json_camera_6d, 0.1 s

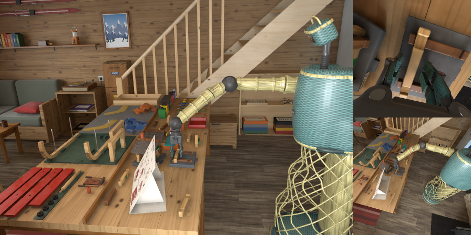R 1 255 2038, 4 94 33, 99 1 -14, 51. Base. Camera 951, -4 -95 -32
{"arm": {"position": [0.001, 0.255, 2.038], "rotation": [0.138, -0.333, 0.933, 0.990, 0.010, -0.143], "gripper": 0.051}, "base": [0.000, 0.000, 0.000]}

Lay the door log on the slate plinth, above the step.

{"arm": {"position": [0.000, 0.229, 2.029], "rotation": [0.139, -0.334, 0.932, 0.990, 0.012, -0.144], "gripper": 0.051}, "base": [0.000, 0.000, 0.000]}
